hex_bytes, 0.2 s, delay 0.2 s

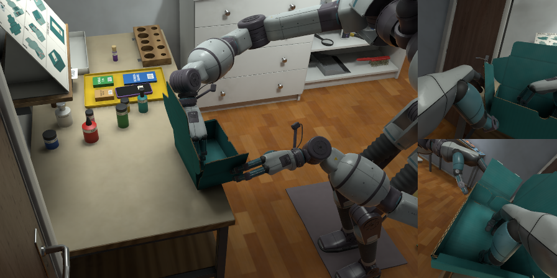R -15 1090 1189, 0 100 0, 20 0 -98, 54, tips 22 20 153, 30 96 154, 5 94 154. L 135 1051 1063, -84 52 15, 42 44 79, 84, tips 21 -6 153, 29 -110 155, 6 -110 154. Base. Camera 1913, 2 66 76, 100 -2 0

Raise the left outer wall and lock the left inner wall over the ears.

800800800800800800AAE8008008008008008008008008008797B57E97DE7B28F84B3800800800800800800800800800800800800
